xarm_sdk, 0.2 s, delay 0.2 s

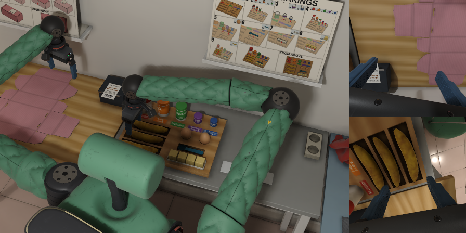R 453 256 150, -1 9 -100, -99 -13 0, 70. L 480 618 243, 0 0 -100, 0 100 0, 110. Camera -393 -442 1359, 58 35 -73, 52 -85 1
right.set_servo_cartesian([453.4, 255.9, 150.4, -179.8, 5.3, -82.6])
right.set_gripper_position(539)
left.set_servo_cartesian([479.7, 617.7, 242.9, 179.9, -0.1, -179.9])
left.set_gripper_position(850)

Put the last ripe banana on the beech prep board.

right.set_servo_cartesian([438.3, 254.0, 173.5, -179.9, 0.4, -82.6])
left.set_servo_cartesian([480.3, 616.9, 243.2, 179.9, -0.1, -179.9])
